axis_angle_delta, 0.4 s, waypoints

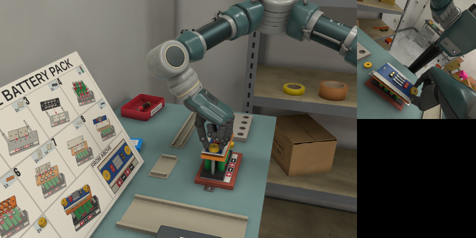R 450 -40 103, 1 -1 -100, -99 -14 0, 8, tips 14 30 124, 16 62 125, 7 44 70, -10 40 61, -21 39 56. Base. Camera 289 666 517, 30 -85 -44, -94 -33 0

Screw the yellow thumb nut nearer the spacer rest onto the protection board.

position: 0.0 0.0 0.0; rotation: 0.01 -0.01 -1.00 53.8; gripper: 0.0; thumb: 0.3 1.3 -0.4; index: 0.2 -1.5 -0.5; middle: 0.0 0.0 -0.4; ring: 0.0 0.0 -0.3; little: 0.0 0.0 -0.2
base: 0.0 0.0 0.0
